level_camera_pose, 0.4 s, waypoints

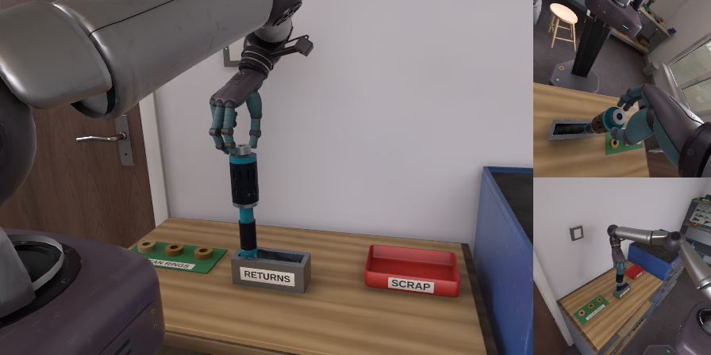R -55 173 770, 0 100 0, -69 0 -72, 42, tips 15 18 124, 24 76 126, 6 75 125, -10 40 66, -21 39 59. Base. Camera 466, -1 30 95, 100 5 0
R486543442500600500431500428042t500500500i500500500m500500500r500500500l500500500 B500500500

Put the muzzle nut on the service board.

R487543442500600500400500507042i500501500r500500499 B499500500
